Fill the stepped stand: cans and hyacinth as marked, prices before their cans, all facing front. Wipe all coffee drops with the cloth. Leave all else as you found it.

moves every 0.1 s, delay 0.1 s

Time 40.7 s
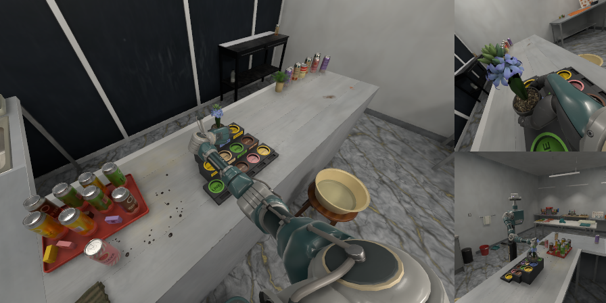C547 R489642419480553582597501523063t516508624i523587626m506585625r490543556l478542551e524618308 E472546

R503500500
hold
hold
R500501493
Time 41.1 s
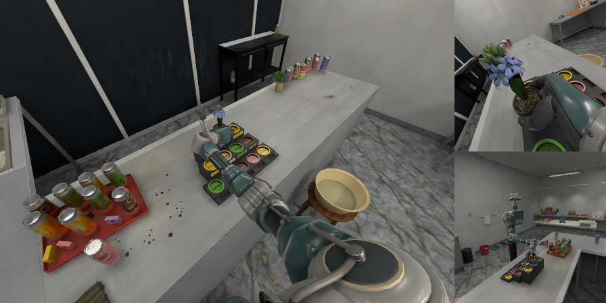C547 R489642420480553582597501523063t516508624i523587626m506585625r490543556l478542551e524618308 E472546

R501504489
R502508490
R501509495
R499510498
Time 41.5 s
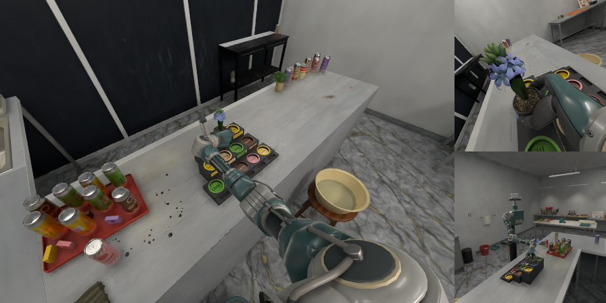C547 R490646417480553582597500523063t516508624i523587626m506585625r490543556l478542551e525620306 E472546

R499510499
R499507499
hold
R500502498500500500500
